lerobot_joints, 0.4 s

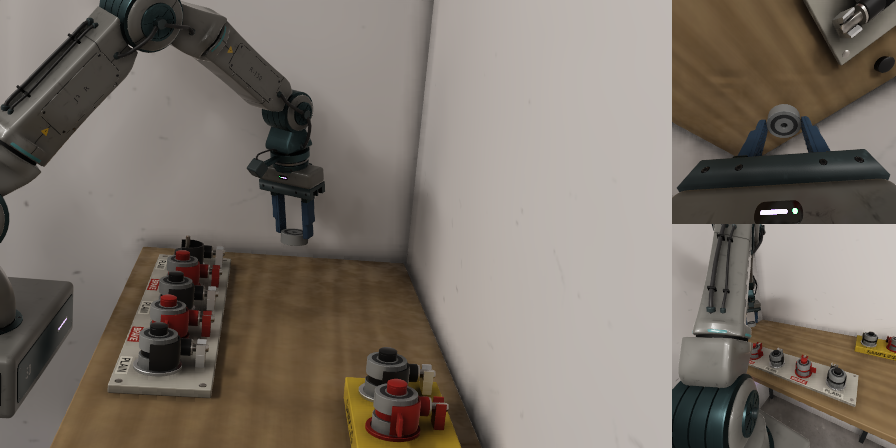R joints -25 35 20 89 -11 46 -9, 525 383 79, 12 17 -98, -83 55 -1, 49. Torso joints 464. Camera 534 -1404 543, 4 97 -24, 100 -2 8
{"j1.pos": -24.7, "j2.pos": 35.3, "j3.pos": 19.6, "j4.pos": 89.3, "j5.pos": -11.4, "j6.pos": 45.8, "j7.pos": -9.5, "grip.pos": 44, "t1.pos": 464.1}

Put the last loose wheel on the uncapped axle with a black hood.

{"j1.pos": -24.6, "j2.pos": 21.6, "j3.pos": 21.7, "j4.pos": 109.2, "j5.pos": -8.7, "j6.pos": 39.6, "j7.pos": -6.1, "grip.pos": 39, "t1.pos": 464.1}
